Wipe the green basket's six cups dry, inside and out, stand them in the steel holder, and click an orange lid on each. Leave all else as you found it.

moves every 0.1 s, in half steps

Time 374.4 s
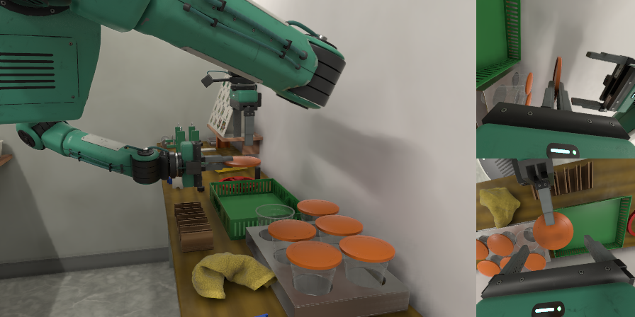C514 R506548497500600500477500597110e528502408 L499561496598500522500400500006e362543521

hold
R498508496
R498522494
R497542490
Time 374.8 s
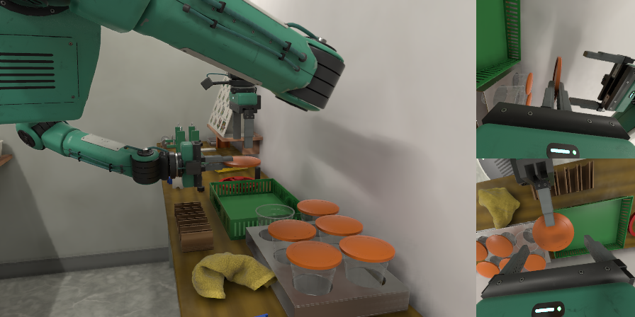C514 R505550497500600500477500597110e528503408 L498561496598500522500400500006e362543521

R497554488
R497552490
R500542494
R500528496
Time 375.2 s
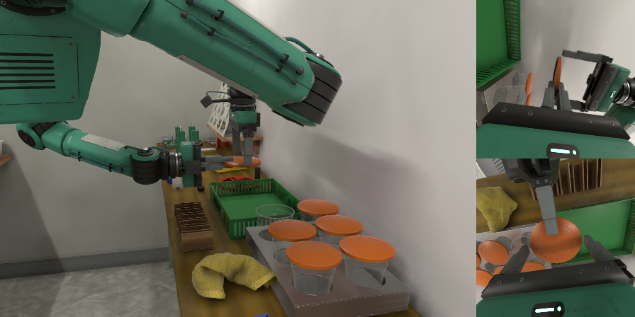C514 R505562496500600500477500597110e527509406 L499561496598500522500400500006e362542521

R500514498
R498504498
hold
R498498496500500500460
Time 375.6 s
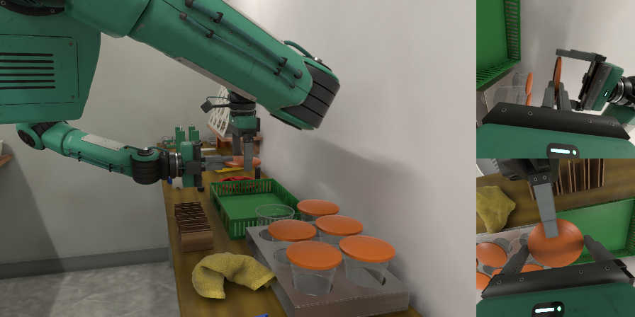C514 R505564496500600500477500597110e526510406 L498561496598500522500400500006e362542521

R500498496500502500460
R500498496500500500460
R500498498500500500490
R500498496500500500490
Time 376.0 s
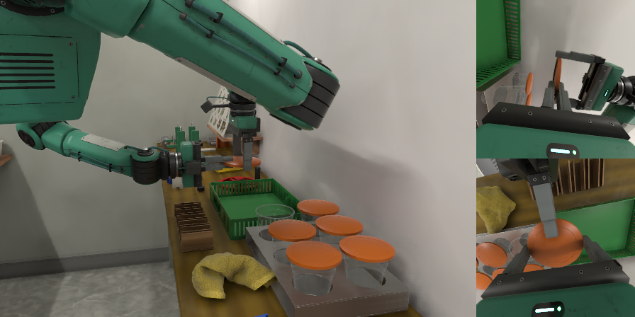C514 R505564496500600500478500597102e526510406 L499561496598500522500400500006e362543521

R498498496502500500490
hold
R500498496500500500500
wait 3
L500496498500498500520
